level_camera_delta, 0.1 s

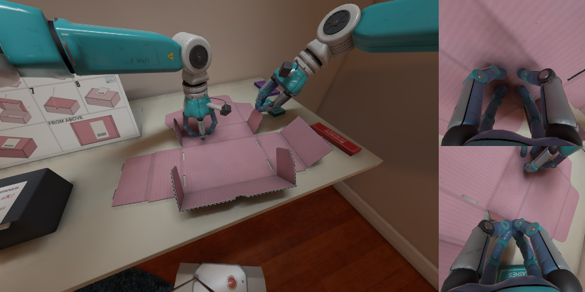R 115 232 379, -61 79 1, 2 1 100, 2, tips 0 -8 123, 7 0 124, 0 7 123, -6 0 122. L -64 297 348, -1 100 -1, 22 -1 -98, 25, tips 0 19 124, 19 0 123, 0 -19 123, -20 0 123. Base. Head 2 46. Camera 313, -2 72 69, 100 3 0

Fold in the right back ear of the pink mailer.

R476506495499497500498t500503498i492500496m500495497r505500498 L502512501501501500501t500495498i507500503m500495502r499500501 B500500500
